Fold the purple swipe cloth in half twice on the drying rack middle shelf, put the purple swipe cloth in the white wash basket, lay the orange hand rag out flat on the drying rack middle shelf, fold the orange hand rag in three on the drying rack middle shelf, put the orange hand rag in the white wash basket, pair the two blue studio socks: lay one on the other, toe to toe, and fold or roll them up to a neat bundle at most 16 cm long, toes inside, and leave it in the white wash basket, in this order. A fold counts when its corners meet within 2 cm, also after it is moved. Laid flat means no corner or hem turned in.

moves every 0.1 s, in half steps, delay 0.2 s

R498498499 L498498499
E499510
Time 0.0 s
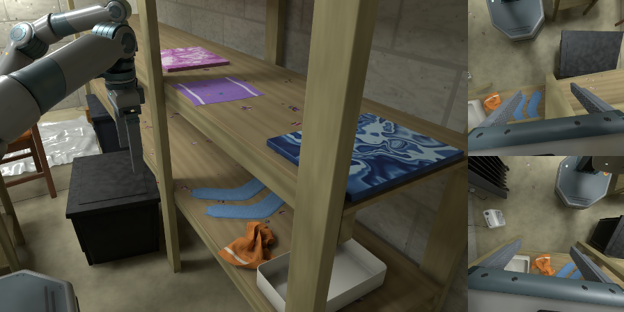C529 R437606440500600500454500589128e394564371 L402606573500600500454500589128e320563571

E497534
E495561
E494577
R497498501 E495569
E497544
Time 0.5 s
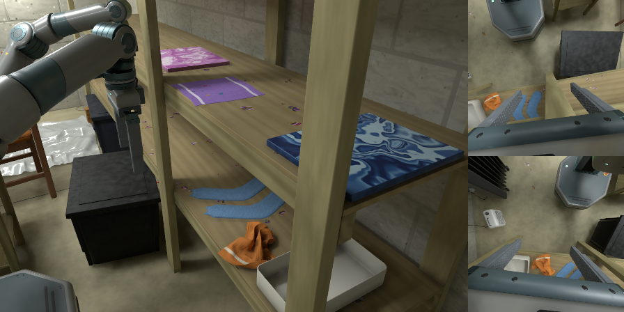C529 R437606440500600500454500589128e394564371 L402606573500600500454500589128e320563571

hold
hold
hold
hold
hold
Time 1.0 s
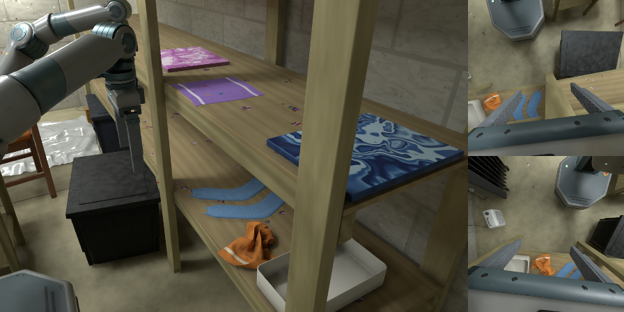C529 R437606440500600500454500589128e394564371 L402606573500600500454500589128e320563571

hold
R493498512506524496480e513512494 L494502487507526494480
R487498523511548493461e518522487 L491504473512552490461
R484498530514566492500e519524484 L486506463518570486500
R483498534516570491479e511516489 L487506461518574486480
R483500534516572491500e506510489 L487506461518574486500
R482498536516572491480e500504494 L489506462516576485481
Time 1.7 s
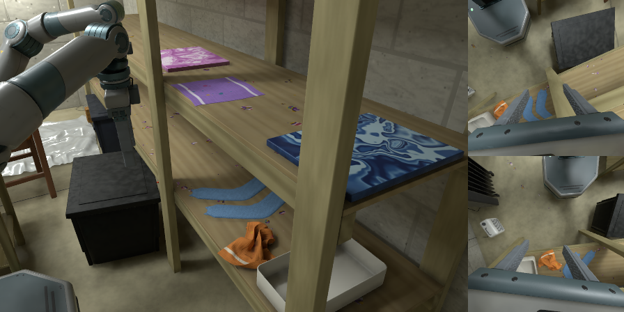C529 R436606444504600505480496598075e396566369 L401607568507600507482494598075e315562573

R483498534516572491500e501502496 L489506462516576485500
R483498534516570491487e500500500 L487508461518576486486
R485498535517570494500e503502503 L487508461520574486500
R483498534519570494500e502500505 L488506459523572490500
R485498535525570497500e506506500 L490506460529570492500
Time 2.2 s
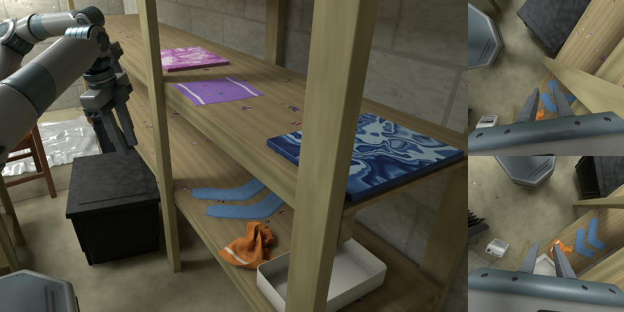C529 R432607451516598512533484593036e396567367 L399609560524596512537479591036e305562579

R483498534529568498500e508508497 L490506460533568493500
R484500532530566501500e501504496 L489506462537568493500
R483498534530566501500e504504500 L489506462539568493500
R483498534530568501500e503502503 L487506461539568493500
R482498536532568501500e509504505 L489506462539568493500
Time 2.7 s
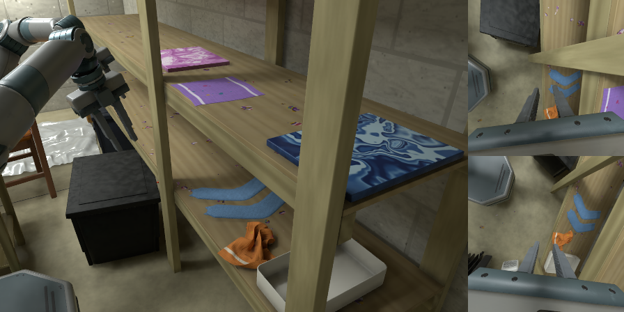C529 R429607459526595519574468560036e397568367 L397611551538591519575458552036e300563582

R485500535532568499500e501496509 L490508460539568493500
R485498535532566499500e493488512 L490508460541566494500
R483498534533564502500e501494513 L488508459544564497500
R483498534537562505500e502496511 L487506461548560499500
R483500534540560507500e499496508 L490506460551556500500
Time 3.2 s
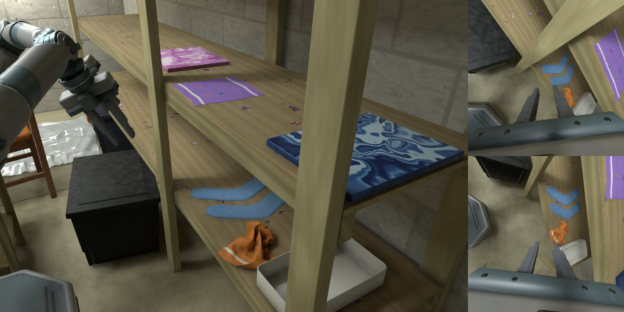C529 R426607467538589524591460507036e397567368 L395613542553582522585447494036e296563584

R484500532542560507500e505500508 L490506460556554500500
R484498532544560508500e503498508 L490506460558554500500
R485498535544560508500 L488506459558554500500
R485500535544558508500e498492516 L489508462558552500500
R483498534544558508500e502494522 L489508462558552500500
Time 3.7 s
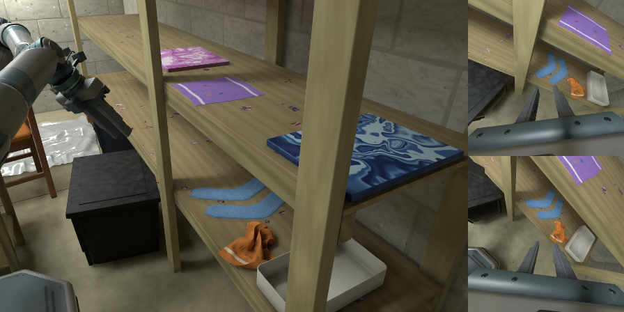C529 R423607474546583532584471454036e397566370 L393615534564571529570462440036e297561581

R483498534544558508500 L489508462558552500500
R484498532541556509500 L489506462553550501500
R489498524530538505500 L490504475536536501500
L494500487519518501500
hold
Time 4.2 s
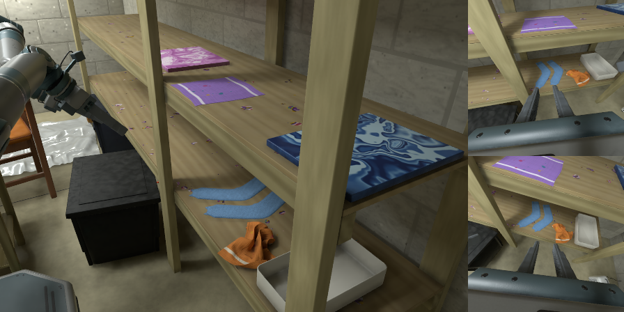C529 R420607482556575535556496417036e395563374 L390617525575559530539496408036e298558577

hold
hold
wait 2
R496496499
L496498499
hold
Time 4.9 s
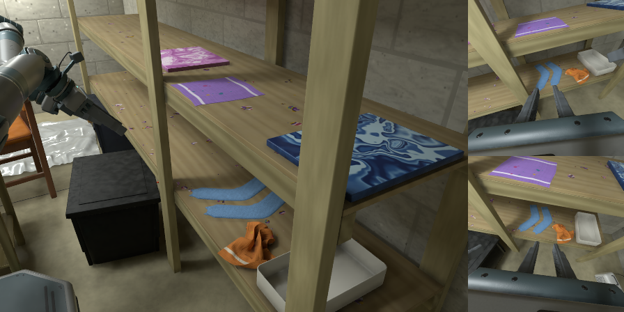C529 R419607483557574535553500415036e394562375 L390617524577557529535500406036e298558576

hold
hold
R498496499
R498490499500502500500e499490504 L497492501e497492501
R496480500e499480504 L497480501e497480501
R496466500e500466504 L498464499e497466501
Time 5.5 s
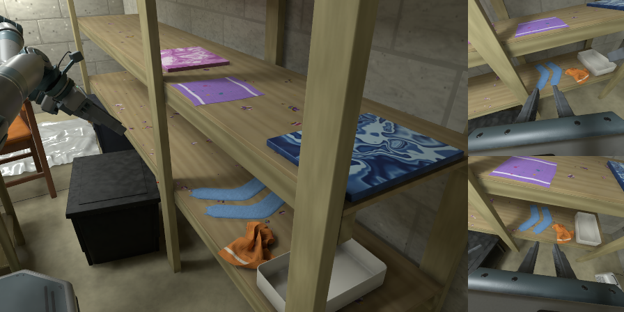C529 R419606483557574535553500415036e394562375 L390617524577557529535500406036e298557576

R496452499e501456503 L498452499e499458502
R498440499e499450502 L498440499e497452501
R498438499e499450502 L498438499e497450501
R498442499e501450503 L498442499e499452502
R498448499e502452501 L498448499e501452503
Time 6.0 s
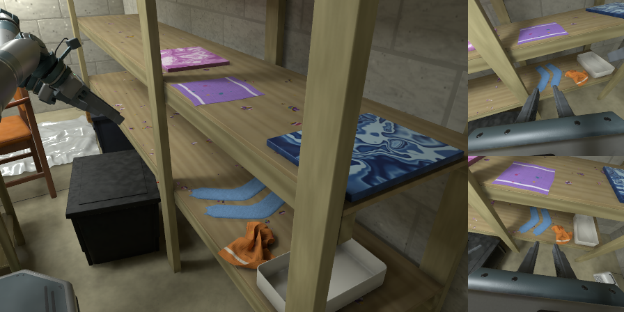C529 R419597483557574535552500415036e394554376 L390607524577557529535500406036e297550576

R500452500e502452501 L498452499e503452503
R498450499e502452501 L498452499e501452503
R498448499e502452501 L498450499e501452503
R498450499e502452501 L498450499e501452503
R498452499e504452501 L498450499e503452503
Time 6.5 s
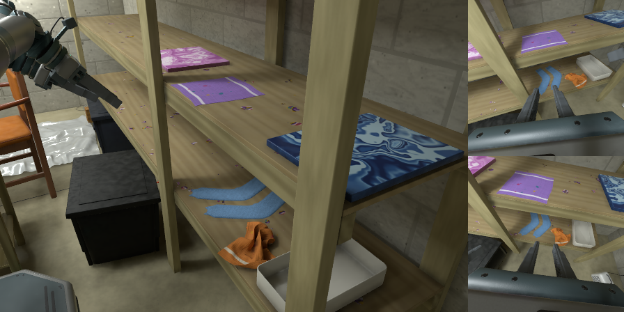C529 R419586483557574535552500415036e394543376 L390596524577557529535500406036e296539576

R498450499e502450501 L498448499e501452503
R498448499e502450501 L498448499e501452503
R497448501e502450501 L498450499e501452503
R497450501e504452501 L498450499e501452503
R498452499e504452501 L498452499e504452501
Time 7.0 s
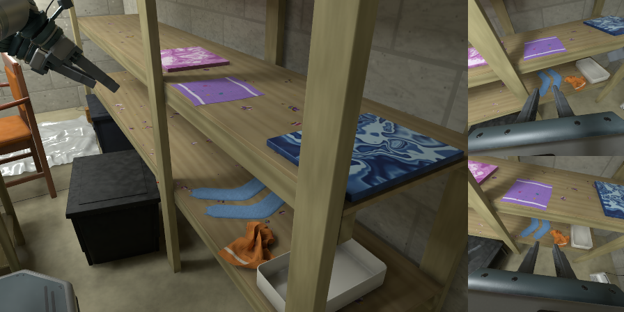C529 R419575483557574535552500415036e393532375 L390585524577557529535500406036e296528576

R498460499e504452501 L498460499e506452502
R498472499e504464500 L498472499e507464503
Le506480502
hold
hold
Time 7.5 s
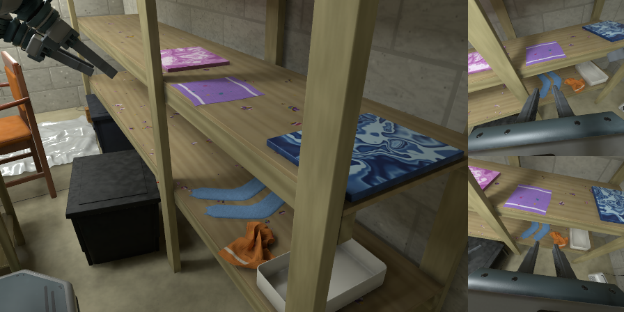C529 R419567483557574535552500415036e394522376 L390577524577557529535500406036e297518576

hold
R496496499
hold
B502499501
B509495503
B521489508
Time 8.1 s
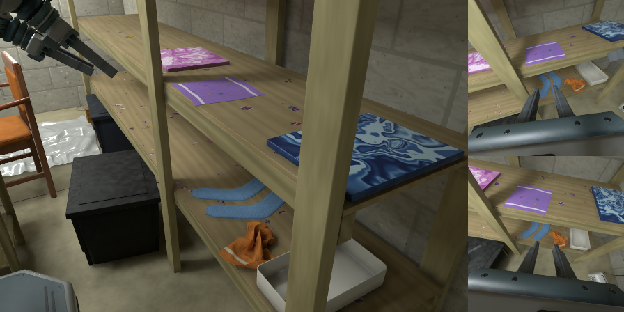C529 R419567483557574535552500415036e394521376 L390577524577557529535500406036e297517576

B534483512
B544477515
B550474517
B553473519
B552474519
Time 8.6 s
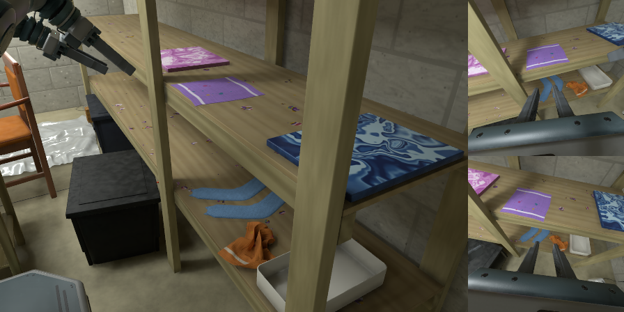C529 R433566487556574537555500416036e412521380 L402577528576557531538500408036e309517577

B549475518
B542479516
B533483512
B521489508
B509495504
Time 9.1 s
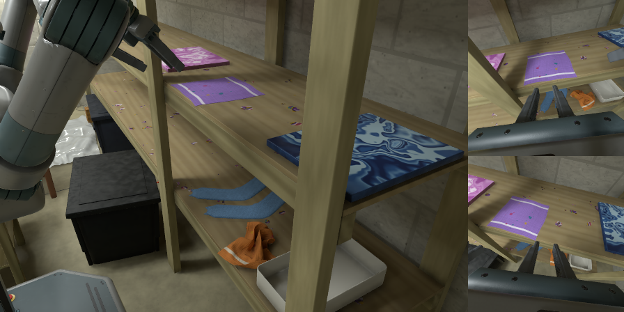C529 R462567498553574541561500420036e447521389 L429577537573558537545500411036e330517578

hold
hold
hold
hold
hold
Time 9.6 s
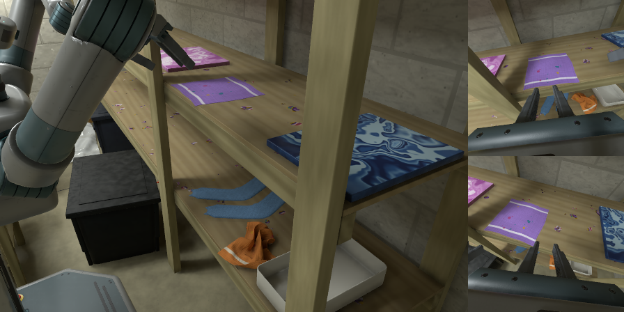C529 R466566500553574541562500421036e454521391 L432576538573557538546500411036e334517579

hold
hold
R519510537500504500500 L513504505
R542524576499508502500 L532512512500502500500
R559536607498510504500 L546518519
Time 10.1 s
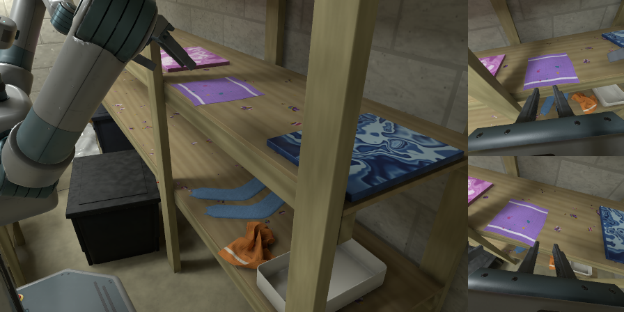C529 R467566500553574541562500421036e454521391 L433576539573557538546500411036e335517579

R563536614498510504500e519500620 L549520523
R561532613499510502500e514504620 L546516519501502498500
R558530609500510500500e512510621 L544514516501504498500
R560532610500510500500e512520624 L545514514
R562534611500510500500e511528623 L547516518
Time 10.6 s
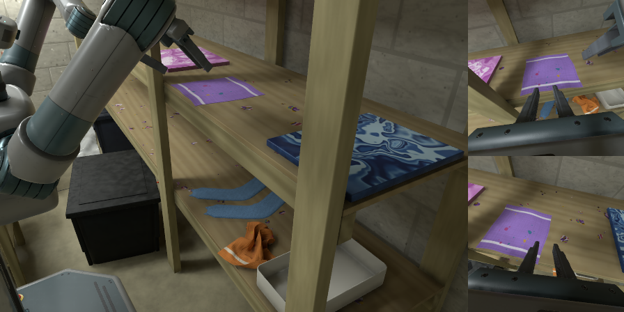C529 R479573521553576536556500417036e458521413 L442580542573558537545500411036e342520581

R564534612499510502500e508534624 L547518518500502500500
R562534611500510500500 L547516518
R562532611500512500500 L546514515
R559532612500512500500 L545516517501502498500
R561532613502510501500 L547516518501504498500
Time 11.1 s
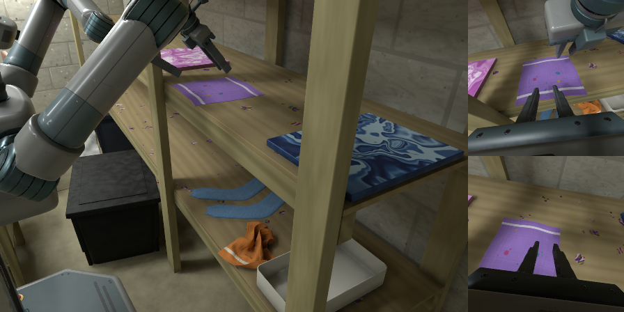C529 R492581545555578531549500413036e460526440 L453584546574558536543500410036e348525584

R558532605500510500500 L545516517
R540522570 L531510509
R518508534 L514504503
R503496506503500499500
hold
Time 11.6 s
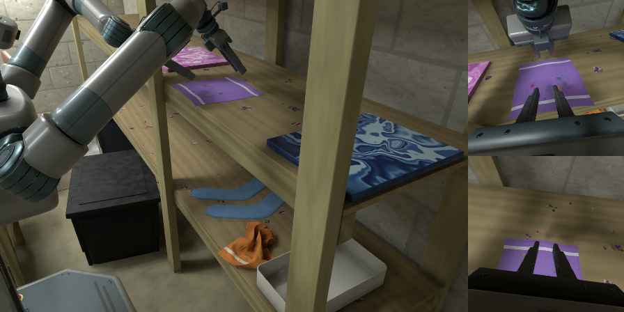C529 R505589569556579525542499409036e458539467 L463588551574558534542500409036e355529586

hold
hold
hold
R501498498
R502498496 L499498497
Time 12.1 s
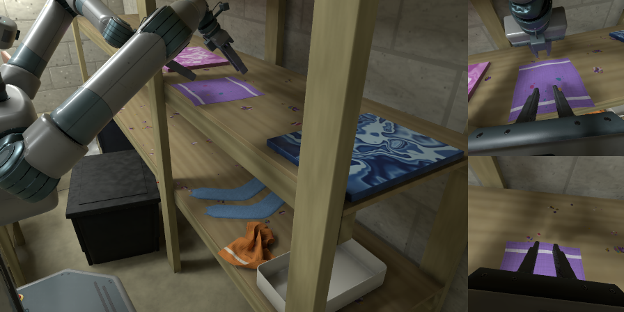C529 R506589570556579526542500409036e458540468 L463588550574557534542500409036e355530586

hold
hold
hold
R497520501 L501520498500498500500e512506502
R497540505500498500500 L500540500e521512502
R498552508500496500500 L502552501500496500500
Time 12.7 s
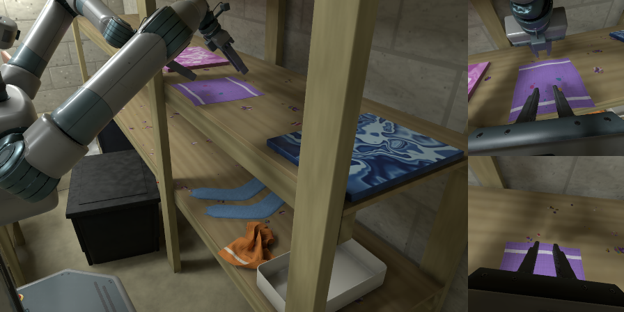C529 R506589570556579526542500409036e458540468 L463588551574557534542500409036e355530586

R501550507 L502550501
R499542502 L500542500
R498532499 L498534499
R496520498 L496520498
hold
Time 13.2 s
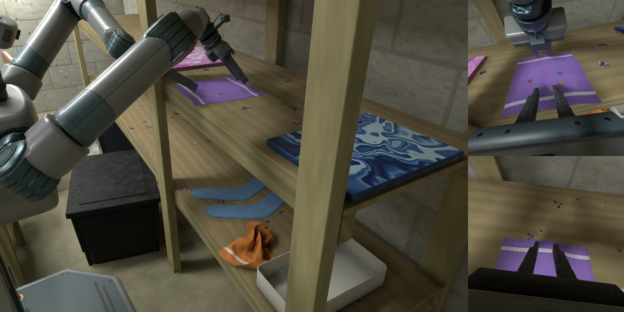C529 R506599572555579527543500410036e460543468 L464598551574557536544500410036e360533586

L499506497
hold
hold
R499506497499500502490 L499506497499500502490
R497506496499500502490 L497506496499500502490
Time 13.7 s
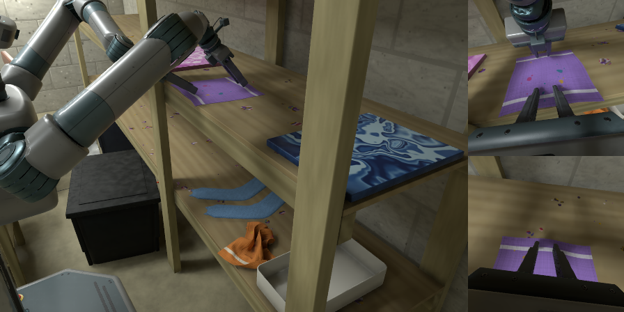C529 R506600572556578527543500410036e461544468 L464600551574556536544500410036e361534587

R497506496499500502490 L497506496499500502490
R496508495500500500490 L496508498498500504490
R496508495500500500492 L495508497498500504490
L495508497498500504490
R497508496499500502492
